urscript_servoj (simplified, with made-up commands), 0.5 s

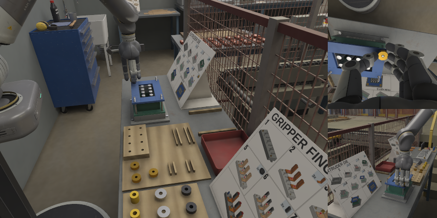R joints 2 36 37 103 -42 59 -51, 545 244 998, 0 0 -100, 13 99 0, 24, tips 0 -23 176, 30 16 177, 0 24 179, -30 18 177. Torso joints 816. Base. Camera 340 -745 1427, 29 80 -53, 93 -36 -4
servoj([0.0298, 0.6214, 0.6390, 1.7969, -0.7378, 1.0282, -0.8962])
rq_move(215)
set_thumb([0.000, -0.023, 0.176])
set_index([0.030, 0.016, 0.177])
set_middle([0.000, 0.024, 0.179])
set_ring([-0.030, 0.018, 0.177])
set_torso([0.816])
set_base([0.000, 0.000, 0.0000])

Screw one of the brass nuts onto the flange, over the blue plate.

servoj([-0.1413, 0.5595, 0.4099, 1.8075, -0.5426, 0.9704, 0.0743])
rq_move(240)
set_thumb([0.000, -0.018, 0.174])
set_middle([0.000, 0.016, 0.177])
set_base([0.000, 0.000, -0.0001])
